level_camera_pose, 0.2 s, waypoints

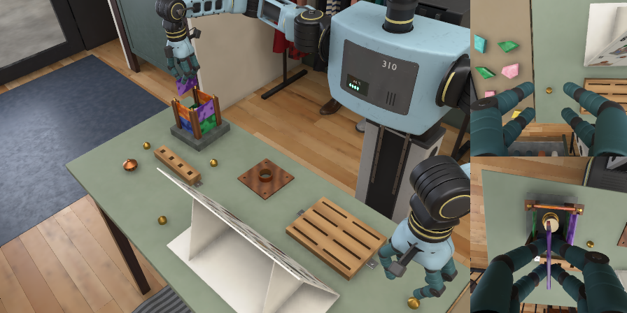R -220 663 1112, 1 100 -1, 77 -1 -64, 0, tips 19 -7 130, 19 8 131, -19 7 131, -19 -8 131. L 240 643 370, 0 100 0, -67 0 74, 34, tips 19 25 131, 19 -25 131, -19 -25 131, -19 25 131. Base. Camera 895, -6 67 74, 100 10 0
R445666528501600499577499436000t500500500i500500500m500500500r500500500 L560661343500600500433500574034t500500500i500500500m500500500r500500500 B500500500

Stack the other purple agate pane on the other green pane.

R440671537500600500574500432000t500516491i500477486m500475485r500524485 L560661342500600500433500574033t500499499i500499500m500499500r500501499 B501500500
